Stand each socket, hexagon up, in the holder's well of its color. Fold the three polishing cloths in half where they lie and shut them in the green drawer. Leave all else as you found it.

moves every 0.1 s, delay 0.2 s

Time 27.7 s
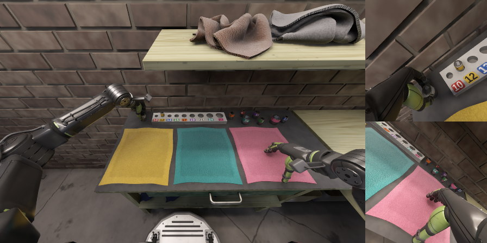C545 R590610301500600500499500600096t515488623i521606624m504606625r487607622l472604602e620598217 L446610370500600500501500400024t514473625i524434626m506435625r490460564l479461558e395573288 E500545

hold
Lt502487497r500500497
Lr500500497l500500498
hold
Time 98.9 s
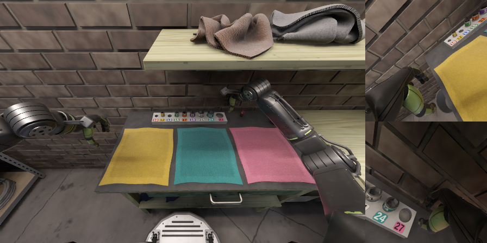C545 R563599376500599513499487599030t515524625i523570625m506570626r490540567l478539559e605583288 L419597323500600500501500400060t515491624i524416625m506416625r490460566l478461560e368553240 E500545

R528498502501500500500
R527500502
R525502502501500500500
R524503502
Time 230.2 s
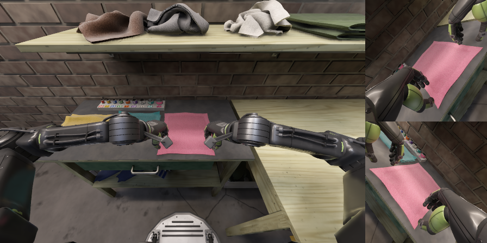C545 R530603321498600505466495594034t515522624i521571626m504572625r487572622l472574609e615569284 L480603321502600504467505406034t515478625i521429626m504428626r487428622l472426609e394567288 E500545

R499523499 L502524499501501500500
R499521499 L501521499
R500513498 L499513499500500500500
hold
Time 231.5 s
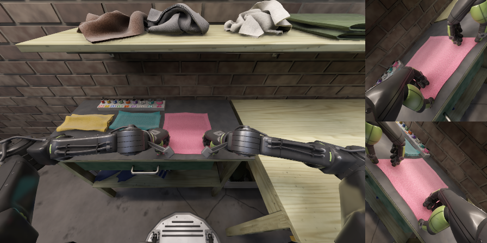C545 R529615321498600505466495594034t514522624i521571626m504571625r487571622l472574609e615575282 L481615321502600505466505406034t515478625i521429626m504429626r487428622l472427609e394573286 E500545

Rt501501501
Ri500499500 Lt501499500
R500502500
Rt501501500r500496500l500495500 Li500502500m500501500r500505500l500504500
Rt501507499i500496499m500498500r500493500l500493500 Lt501494499i500504499m500502499r500507500l500507500
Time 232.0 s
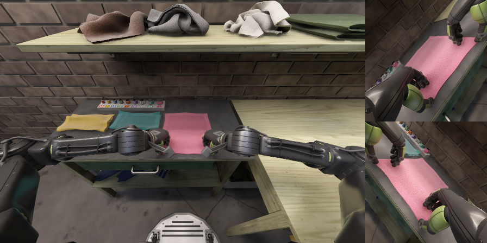C545 R529615322498600505466495594033t514523624i521571626m504571625r487571622l472574609e615575282 L481615322502600505466505406034t514477624i521429626m504429626r487428622l472427609e394574287 E500545

Rt501511498i500494499m500497500 Lt501490498i500506499m500503499
Rt501512498 Lt502488498i500506499m500503499r500504500
Rt502513497i500495499m500497499l500498500 Lt502487497i500505499m500503499
Rt502515496i500495499m500495499r500498500l500498500 Lt502483496i500507498m500505499r500502500l500501500
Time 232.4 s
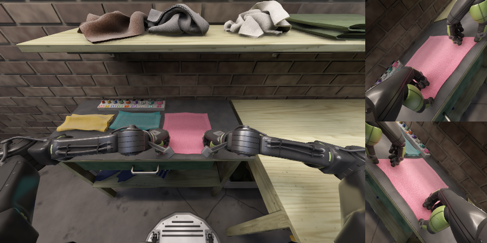C545 R529615321498600505466495594030t514524625i521568625m504570625r487566622l472568609e615575282 L481615321502600505466505406030t514476624i521432625m504431625r487434622l472433609e394574287 E500545

Rt502511497l500498500 L499502501t501488497r500502500l500502500
Rt501504499i500498500r500498500l500498500 Lt500494499i500504499r500502500l500503500
R501501499t500499501r500498500l500498500 L500501499t500501501i500501500m500502500r500503500l500503500
R501502498t499496502i500501501m500498500l500498500 L500502498t499505502i500500501m500501501l500503500
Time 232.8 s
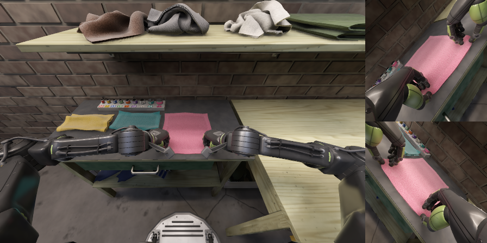C545 R529615321498600505466495594013t516537622i521562624m504567625r487563622l472565609e615575281 L481616321502600505466505406009t516461621i521439624m504435624r487437622l472434609e394574286 E500545

Rt499495502r500498500 Lt499506502i500499501r500502500
Rt499495502i500502501l500498500 L499502498t499507502r500502500
R501503499 Ll500501500
Rt499494501l500501500 Lt499505502i500498501r500499500l500499500
Rt499494502i500501501m500497501r500502500l500503500 Lt499504501i500497501m500499500
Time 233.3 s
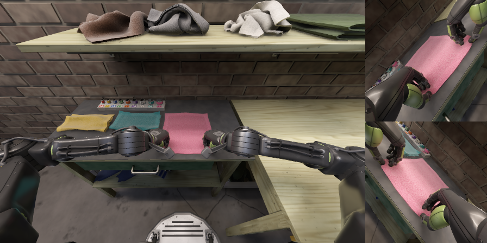C545 R529615322498600506466494594013t516537622i521562625m504566625r487561622l472562609e615575281 L481616322502600505466506406012t516464622i521439624m504436625r487440622l472438609e394574286 E500545

R501502498t499498501i500499500m500499500r500499500l501500500 Lt500498500i500499500m500501500r501500500l501500500
Rt500503499i500498499m500499499l500499500 Lt501493498i500502500m500502500r500501500
R501503498t500507498i500495498m500497498r500497500l500497500 Lt501491498i500503500m500503500
Rt500508498m500496499 Lt501490497i500504499m500504499l500501500
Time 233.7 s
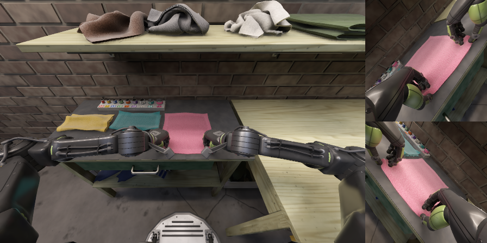C545 R529615322498600506466494594013t516536623i521562625m504566626r487561622l472564609e615575282 L481616322502600505466506406015t515467624i521439624m504435625r488440622l472438609e394574286 E500545

Rt501514496i500492498m500494499 Lt501487496i500507498m500505499r500501500
Rt502519492i499490497m500493498 Lt501486494i500509497m500506498r500502500l500502500
R501503499t502519491i499488496m500492497 Lt502484493i499511496m500507498
Rt502519491m500492498l500499500 L499503498t502484493i499512496m500507498
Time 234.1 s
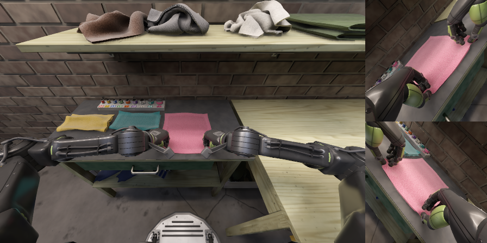C545 R529615322498600506466494594007t516541622i521559624m504565625r487559622l472561609e615575281 L481616322502600506466506406005t516458621i521440624m504437625r487441622l473439609e394574286 E500545

Ri499487495m500493498 Lt502484493i499513496r500501500l500501500
Rm500493498r500499500 Lt502484492i499514495m501505498r500501500l500501500
Rt502519491i500486495l500499500 Lt502483492i499515495m501506498r500502500l500502500
Rm500493498r500498500 L499503498
hold
Rt502519491m500492498l500499500 L499502498i500516495m500507498r500502500l500501500
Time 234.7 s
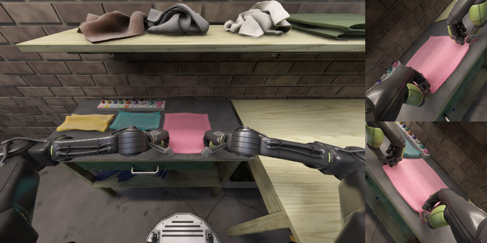C545 R529615322498600506465494594003t516543621i521560624m504563624r487558622l472560609e615575281 L481616322502600506466506406000t516454621i521440625m504441624r487444622l473442609e394574286 E500545

R501502498 Lt502482491l500501500
L499503498i499516494
R501503498i499485495 Lt502482491i498517494m501507497r500501500l500502500
Lt502481491r500501500
Rr500499500l501499500
Rt502520490m501492497 Lr500501500
Ri498485494 L499503498m500507497
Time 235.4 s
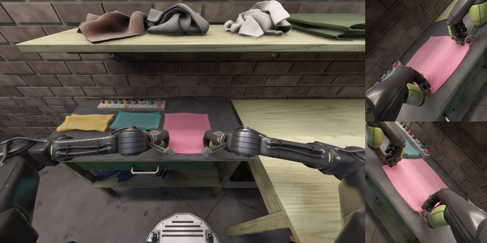C545 R529615322498600506466494594002t516544621i522559625m504562625r487557622l472559609e615575281 L481615322502600506466506406000t516454621i521441626m504443624r487447622l472445609e394574286 E500545

R501500499 L499500499i499518493l500501500
R501496500 L499496499t502481490
R501492501 L499492500r500501500
R501489501 L499489501
R500488502r500499500 L500487503m501507497
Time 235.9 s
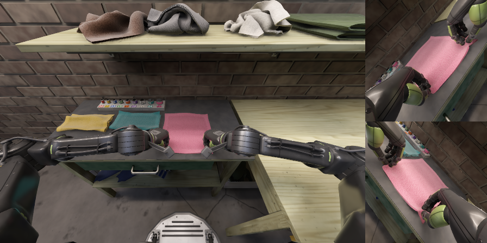C545 R529614322498600505466494594002t516544621i521559625m505561625r487556622l473558609e615575282 L481615322502600505466506406000t516454621i521441626m504443625r487447622l472446609e394574286 E500545

R500487504499500500500 L500486504
R500488505 L500487504
R500489504 L500489504t502480490
R500490503 L500490504499500501500
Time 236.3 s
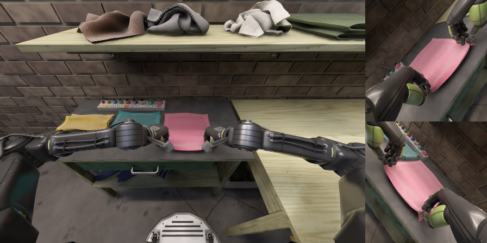C545 R529609323498600504466495594001t516544621i521559625m505561625r487555622l473558609e614572283 L481609323502600505466505406000t516454621i521441626m504443625r487448622l472446609e395570288 E500545

R500491503 L499491503
hold
hold
L500499499
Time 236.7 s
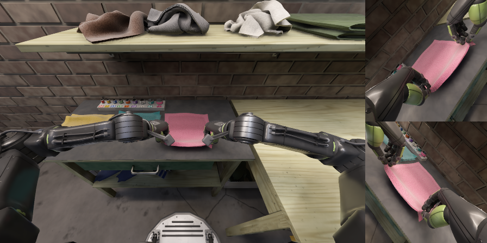C545 R529605325498600504466496594001t516544621i521559625m505561625r487555622l473558609e614571284 L481605325501600504466504406000t516454621i521441626m504443625r487448622l472446609e395569289 E500545

Lm500508497
R500498500 L500498500
R500495503499500499500 L501495503
R499491507498500499500 L502492507499500500500
R499490510 L502490510498500501500l500501500
R499490510498500499500 L502489510
